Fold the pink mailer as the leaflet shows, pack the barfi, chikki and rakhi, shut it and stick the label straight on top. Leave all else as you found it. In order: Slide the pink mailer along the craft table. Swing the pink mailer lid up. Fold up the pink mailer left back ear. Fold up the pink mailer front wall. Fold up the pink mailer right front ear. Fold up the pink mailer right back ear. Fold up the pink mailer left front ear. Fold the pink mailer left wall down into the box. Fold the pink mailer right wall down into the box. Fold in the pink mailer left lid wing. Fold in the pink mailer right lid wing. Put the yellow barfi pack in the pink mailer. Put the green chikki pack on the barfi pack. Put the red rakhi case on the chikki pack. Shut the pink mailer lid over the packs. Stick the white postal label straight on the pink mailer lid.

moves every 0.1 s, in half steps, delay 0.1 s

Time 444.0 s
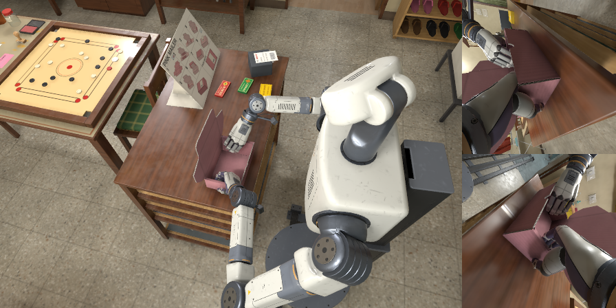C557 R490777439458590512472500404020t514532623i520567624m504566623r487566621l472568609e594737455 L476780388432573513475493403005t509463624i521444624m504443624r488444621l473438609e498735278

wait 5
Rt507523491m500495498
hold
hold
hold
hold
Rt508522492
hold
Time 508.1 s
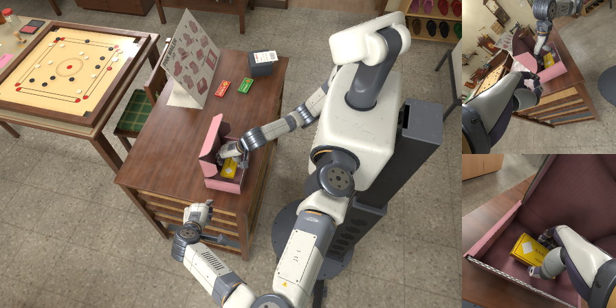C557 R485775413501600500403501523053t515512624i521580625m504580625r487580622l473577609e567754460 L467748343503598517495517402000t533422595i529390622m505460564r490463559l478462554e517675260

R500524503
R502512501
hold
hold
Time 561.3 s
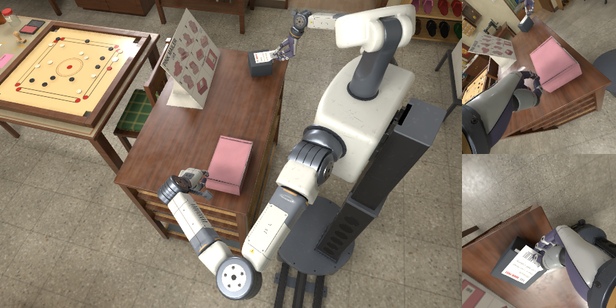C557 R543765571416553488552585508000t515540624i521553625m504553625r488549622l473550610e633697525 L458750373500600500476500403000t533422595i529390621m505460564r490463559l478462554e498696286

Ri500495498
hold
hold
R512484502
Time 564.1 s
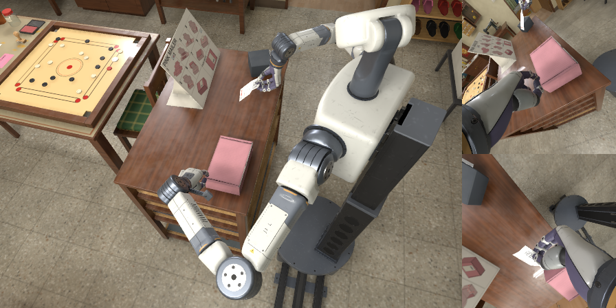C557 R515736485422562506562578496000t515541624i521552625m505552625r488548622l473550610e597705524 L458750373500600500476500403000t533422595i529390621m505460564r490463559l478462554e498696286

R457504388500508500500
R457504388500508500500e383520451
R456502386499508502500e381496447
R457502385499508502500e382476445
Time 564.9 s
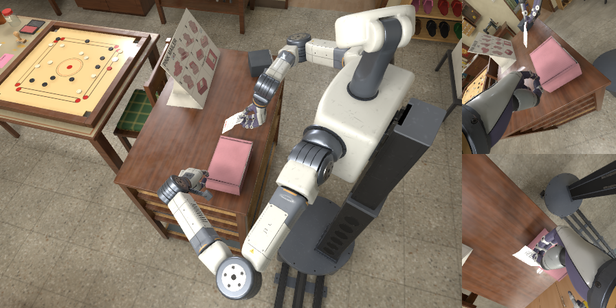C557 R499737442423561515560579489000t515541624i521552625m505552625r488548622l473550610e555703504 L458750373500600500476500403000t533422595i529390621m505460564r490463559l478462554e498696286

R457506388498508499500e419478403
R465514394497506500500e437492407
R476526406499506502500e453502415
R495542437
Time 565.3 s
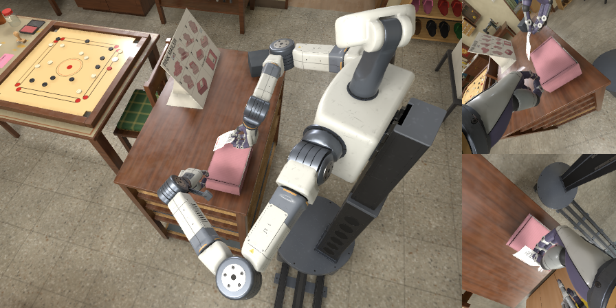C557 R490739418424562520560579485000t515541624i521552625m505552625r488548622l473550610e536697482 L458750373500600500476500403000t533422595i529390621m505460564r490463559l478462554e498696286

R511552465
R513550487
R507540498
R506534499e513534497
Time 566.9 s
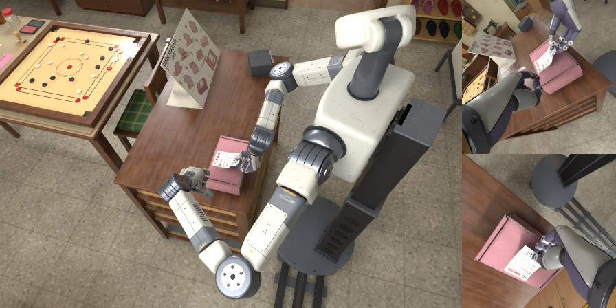C557 R495760410424561521559579485000t516541624i521553625m505552625r488548622l473550610e542715476 L459751377500600500476500403000t533422595i529390621m505460564r490463559l478462554e497697287

L530520599
L527526587500502500500
L524532569502502501500
L515538545
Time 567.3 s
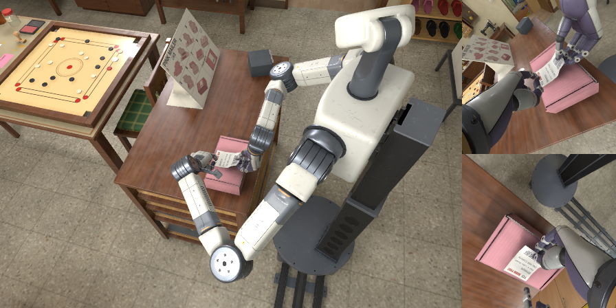C557 R495760410424561521559579484000t516541624i521553625m505552625r488548622l473550610e542715476 L466757397500600500475500403000t533422595i529390621m505460564r490463559l478462554e492716302

L508540528
L503536513
L502526504
L498514499500500500500
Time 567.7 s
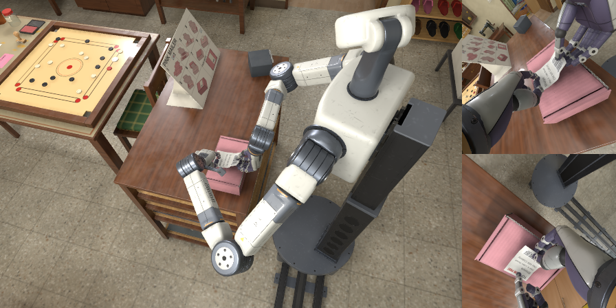C557 R495760410424561521559579484000t516541624i521553625m505552625r488548622l473550610e542715476 L467764401500600500474500403000t533422595i529390621m505460564r490463559l478462554e492720305

hold
L501500498i500501501
hold
hold
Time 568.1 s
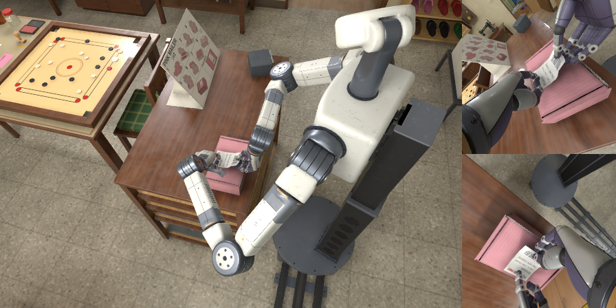C557 R495760410424561521559579484000t516541624i521553625m505552625r488548622l473550610e542715476 L467764401500600500474500403000t533422595i529390621m505460564r490463559l478462554e493720305

L500502500
hold
hold
L500504500
L503504500
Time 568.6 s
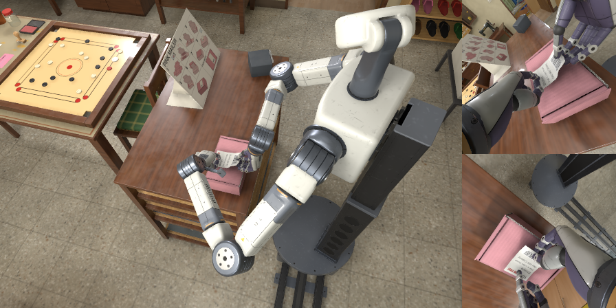C557 R495760410424561521559579484000t516541624i521553625m505552625r488548622l473550610e542715476 L467764401500600501474501403000t533422595i529390621m505460564r490463559l478462554e493720305

L510504498
L515502494
L518502494i500501500
L518504494
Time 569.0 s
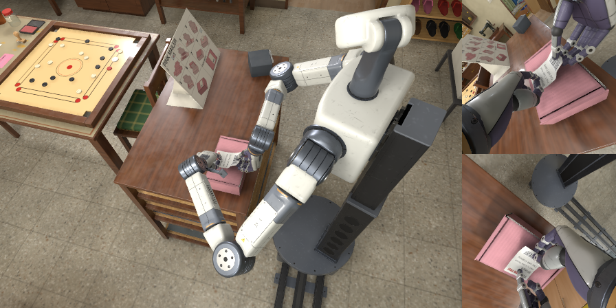C557 R495760410424561521559579484000t516541624i521552625m505553625r488548622l473550610e542715476 L469764400500600501475501403000t533422595i528390621m505460564r490463559l478462554e494720303

L519504495
L515502497
L510502498
Li502502501
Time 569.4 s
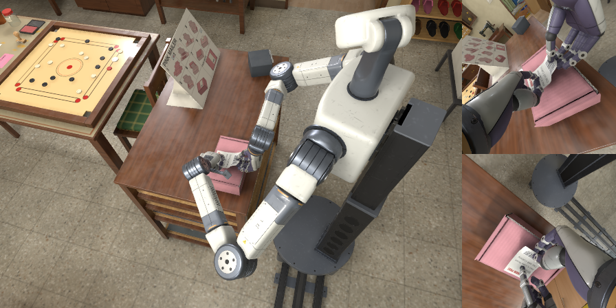C557 R495760410424561521559579485000t516541624i521552625m505553625r488548622l473550610e542715476 L472765399500600501475501403000t533422595i527390621m505460564r490463559l478462554e495719302

hold
R500500500
L501504498i502502501
L501506498
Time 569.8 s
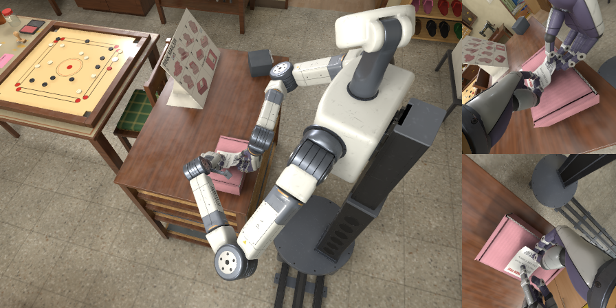C557 R495760410424561521559579484000t516541624i521552625m505553625r488548622l473550610e542715476 L472765399500600501475501403000t533422595i528389621m505460564r490463559l478462554e495719301

L501510498
L501512498i502503501
hold
hold
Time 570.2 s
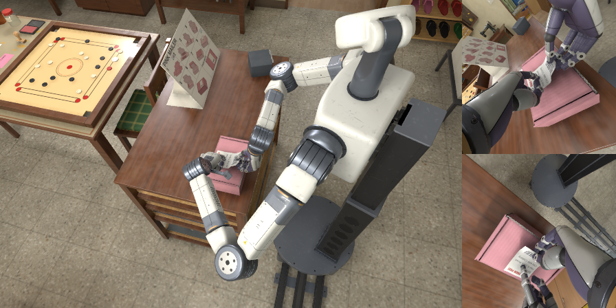C557 R495760410424561521559579485000t516541624i521552625m505553625r488548622l473550610e542715476 L472765399500600502475502403000t533422595i529389621m505460564r490463559l478462554e495719301

L503510500
Li501504501
hold
hold
Rt501504498i500498499m500498499 L503512500i501505502
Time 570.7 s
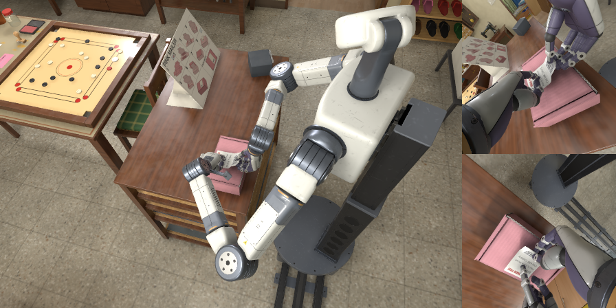C557 R495760410424561521559579485000t516541624i521552625m505553625r488548622l473550610e542715476 L472765399500600503475503403000t533422595i529389621m505460564r490463559l478462554e495719301

Rt501500500i500499500m500499500
Rt500498500i500502500m500502500r500502500l500502500
Rt500496500i500505500m500504500r500505500l500505500 L501512498
Rt499490500i500512500m500509500r500519502l500516501
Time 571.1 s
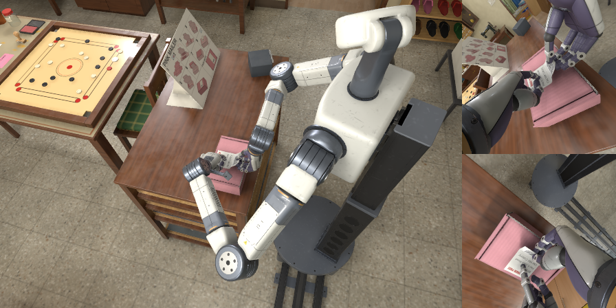C557 R495760410424561521559579485000t516540624i521554625m505555625r488549622l473551610e542715476 L472765400501600503475503403000t533422595i530389621m505460564r490463559l478462554e495720301

Ri500512500m500511499r500514500l500513500 Li499506502
Ri500511500m500510499r500510500
Rt500497500i500503500m499510499r500503498l500505499 L501514498
Ri500499500m499509500r500502499 Li498506503
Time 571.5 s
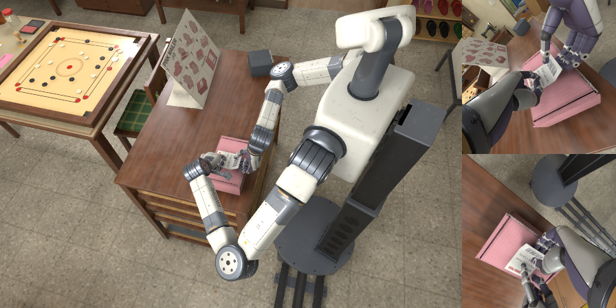C557 R495760410424561521559579484019t515530624i521567625m505562624r488564622l473564610e542715476 L472765400501600503474503403000t533422595i530389621m505460564r490463559l478462554e495720301

Rm499509501 Li498506503
hold
Rm499509502 L500514497i498506502
R507504498
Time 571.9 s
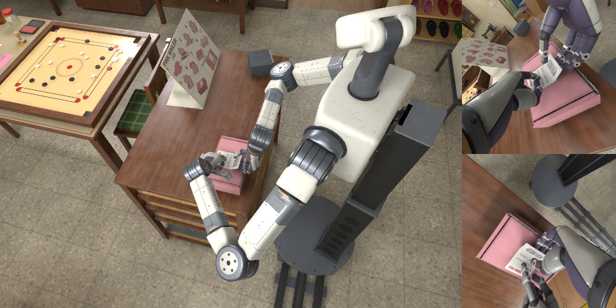C557 R495760410424561521559579484020t515530624i521565625m504563623r488565621l473567609e542715476 L472765400501600504474504403000t533422595i530390622m505460564r490463559l478462554e495720301

R514504496m499509503 Li498506502
R522504492m499509503
R532502490m499509502
R545498493
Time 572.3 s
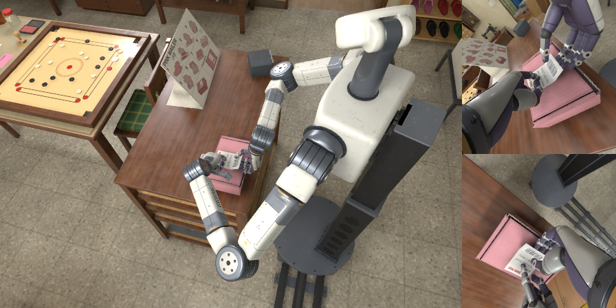C557 R497759410424561521559579484020t515530624i521565625m504563625r488565621l473567609e542715476 L472765400501600504474504403000t533422595i530389621m505460564r490463559l478462554e495719301

R556490504 Li498507502
R557474526m501500500 Li498507502
R551460555m501494499e512464561 Li498508502
R541456580m501493499e518448582
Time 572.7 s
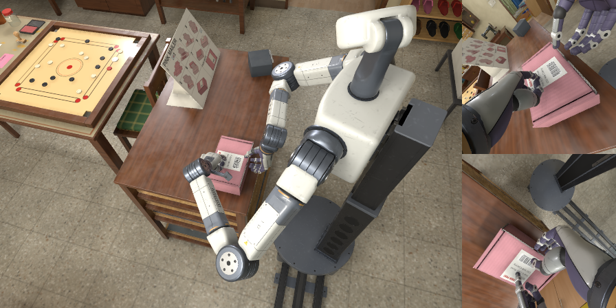C557 R509756412424561520559579484024t515530624i521565625m504571626r488565621l473567609e544715482 L472765399501600504474504403000t533422595i529389621m505460564r490463559l478462554e495720301

R527456597e533450592
R516460601e549462592 Li498509503
R509460603m500499500
R510460601 Li498509503
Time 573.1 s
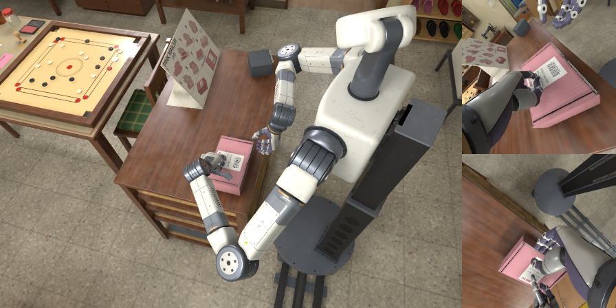C557 R514748428424561520559579484021t515529624i521565625m504565625r488565621l473567609e550707497 L472765400501600504474504403000t533422595i529389621m505460564r490463559l478462554e495720301

R510460601
R508468582 Li498510504
R504484542
R498496512
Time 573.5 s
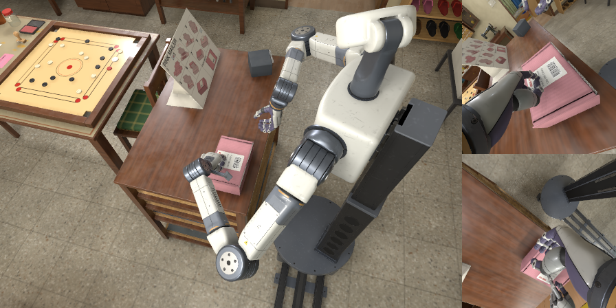C557 R516740447424561520559579484021t515529624i521565625m504565625r488565621l473567609e564700512 L472765400501600504474504403000t533422595i529390621m505460564r490463559l478462554e495720301

Li499509503
hold
hold
hold
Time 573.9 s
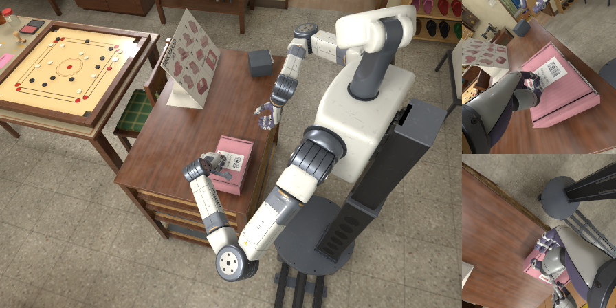C557 R516740448424561521559579484021t515529624i521565625m504565625r488565621l473567609e565700513 L472765400501600504474504403000t533422595i529390621m505460564r490463559l478462554e495720301

R497502500
hold
R496502502
hold
R499502502
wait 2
L498506496i498510503
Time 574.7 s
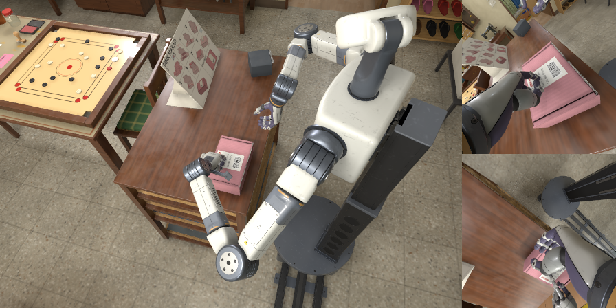C557 R516740449424561521559579484021t515529624i521565625m504565625r488565621l473567609e565700513 L472765400501600504474504403000t533422595i529390621m505460564r490463559l478462554e495720301

L500500497
L509502495
L522504489
L531506487i500507502
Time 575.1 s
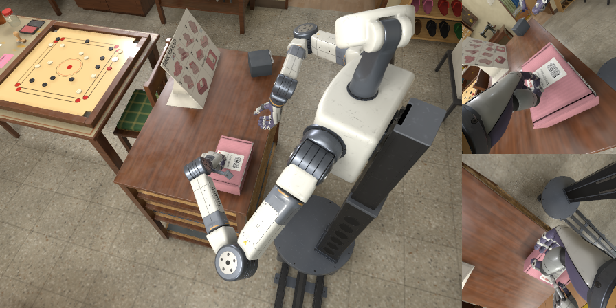C557 R516740449424561521559579484021t515529624i521565625m504565625r488565621l473567609e565700513 L474765399500600502475502403000t533422595i526393622m505460564r490463559l478462554e495719300

L536506488i502506501
L533506488i502504501
L533506488i503503501
L534504489
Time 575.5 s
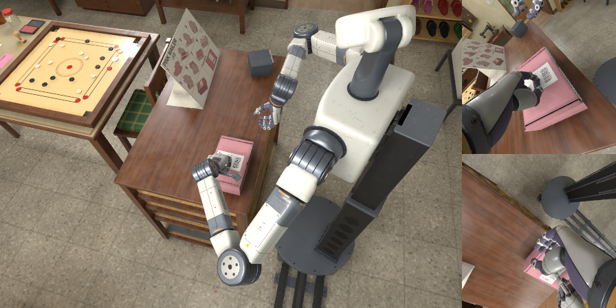C557 R516740449424561521559579484021t515529624i521565625m504565625r488565621l473567609e565700513 L480765397500600502475502403000t533422595i527395623m505460564r490463559l478462554e497716296

L534504489i503502500
L534504489i502501500
L532504490i502500500
L521502494i501500500
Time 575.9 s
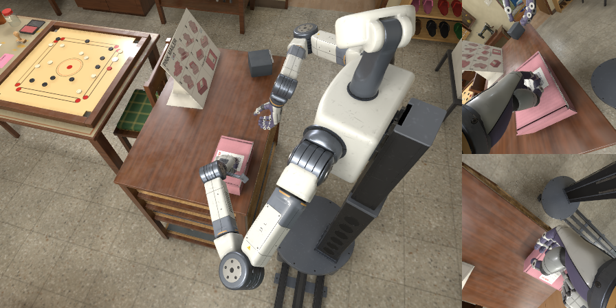C557 R516740449424561521559579484021t515529624i521565625m504565625r488565621l473567609e565700513 L487765395500600501475501403000t533422595i529395623m505460564r490463559l478462554e499714293

L508502496i501499500
Li501498499
Li500497499
Li500497499
L500486500
L500462500i500498500
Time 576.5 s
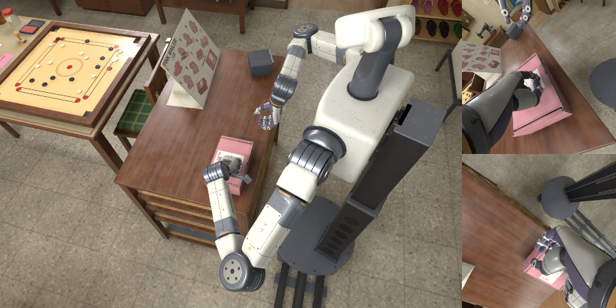C557 R516740449424561521559579484021t515529624i521565625m504565625r488565621l473567609e565700513 L488765395500600501474501403000t533422595i530392622m505460564r490463559l478462554e499713293

L489448494i499499500
L472448480502498501500
L454456465503496500500
L440462451504496498500
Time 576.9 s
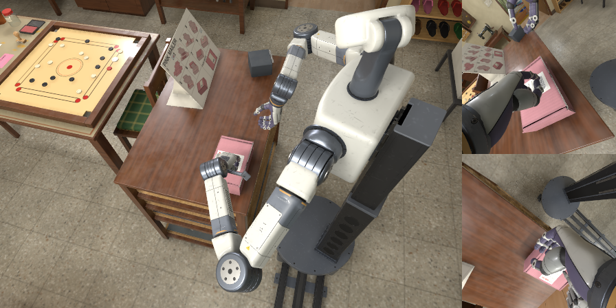C557 R516740449424561521559579484021t515529624i521565625m504565625r488565621l473567609e565700513 L485755392499600501475501403000t533422595i529390622m505460564r490463559l478462554e497703289

L430466443504496498500e503412468
L427466443504496498500e516446471
L426468445504494498500
L427466443504494498500
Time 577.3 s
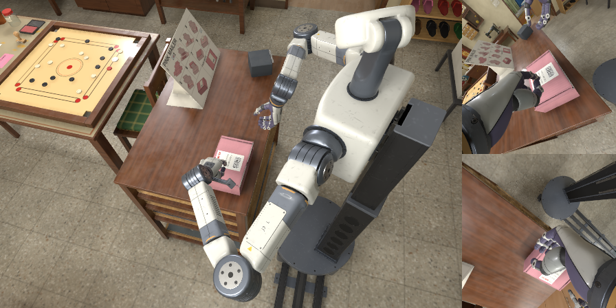C557 R516740449424561521559579484021t515529624i521565625m504565625r488565621l473567609e565700513 L471748382501600504478504403000t533422595i529390622m505460564r490463559l478462554e499692284

L426466442504494498500
L427466443504496498500
L443474456503496500500
L469486478
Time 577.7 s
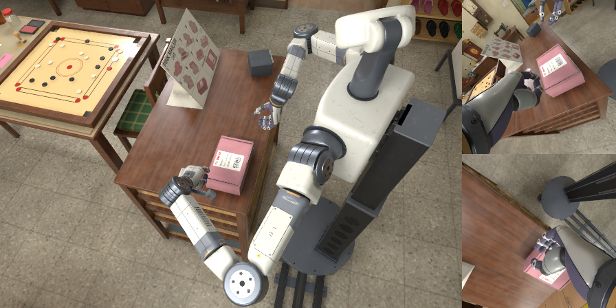C557 R516740449424561521559579484021t515529624i521565625m504565625r488565621l473567609e565700513 L459742372502600507481508402000t533422595i529390622m505460564r490463559l478462554e502696283

hold
hold
hold
hold
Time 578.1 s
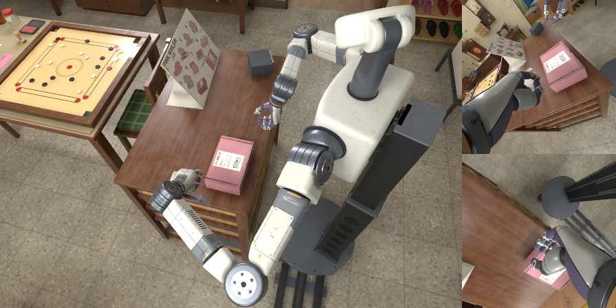C557 R516740449424561521559579484021t515529624i521565625m504565625r488565621l473567609e565700513 L455740369502600508482508402000t533422595i529390622m505460564r490463559l478462554e502697283

hold
L500502500
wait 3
R515480525t500486501i500513501m500513500r500511500l500513500
R534460551t500475501i500525501m500525500r500519501l500524499
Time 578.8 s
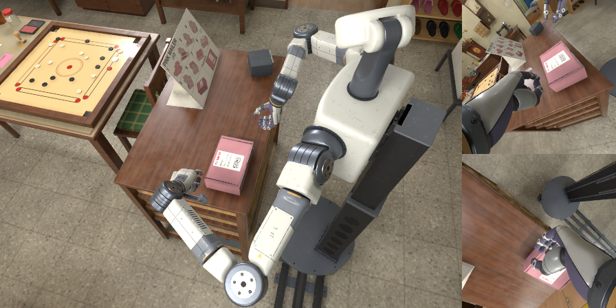C557 R516740449424562521560579484021t515529624i521565625m504565625r488565621l473568609e566699515 L455741369502600508482508402000t533422595i529390622m505460564r490463559l478462554e502697283

R545450568t500476500i500523500r500524500l499523499
R545454562m500514499l500513498
R527470540t500494499
Rm500502500
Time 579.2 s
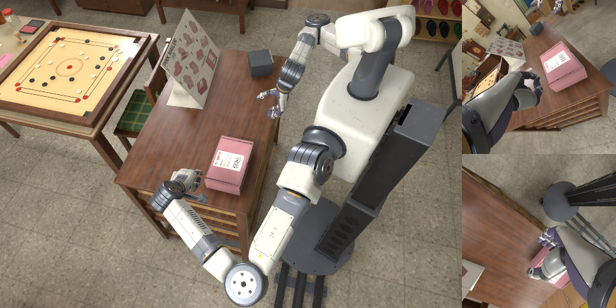C557 R524732460424561520559579484069t515505625i521589625m504589625r488589622l472592608e577694522 L455741369501600508482508402000t533422595i529390622m505460564r490463559l478462554e502697283

R497498500
hold
hold
hold
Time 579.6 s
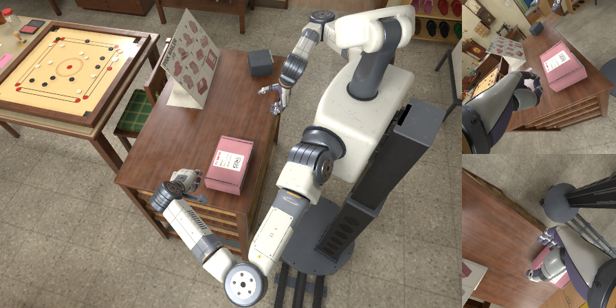C557 R524730462424562521560579484073t515503624i521590625m504591625r488591621l472593608e580692523 L455741369502600508483508402000t533422595i529390622m505460564r490463559l478462554e502697283

hold
R502500501
hold
hold
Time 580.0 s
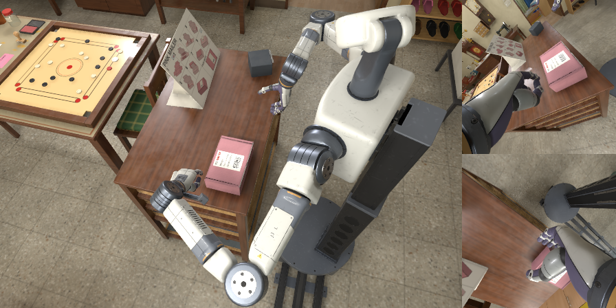C557 R525730462424561521559579484073t515503624i521590625m504591625r488591621l472593608e580692523 L455741369502600508482508402000t533422595i529390622m505460564r490463559l478462554e502697283

hold
hold
hold
hold
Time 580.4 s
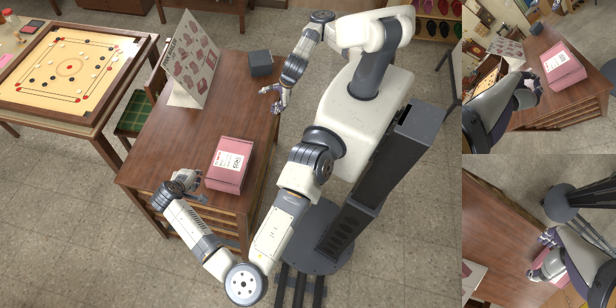C557 R525730462424561521559579484073t515503624i521590625m504591625r488591621l472593608e580692523 L455741369502600508482508402000t533422595i529390622m505460564r490463559l478462554e502697283

hold
hold
hold
hold
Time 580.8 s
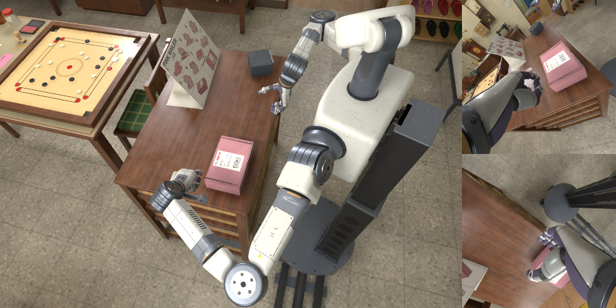C557 R525730462424561521559579484073t515503624i521590625m504591625r488591621l472593608e580692523 L455741369502600508482508402000t533422595i529390622m505460564r490463559l478462554e502697283

done
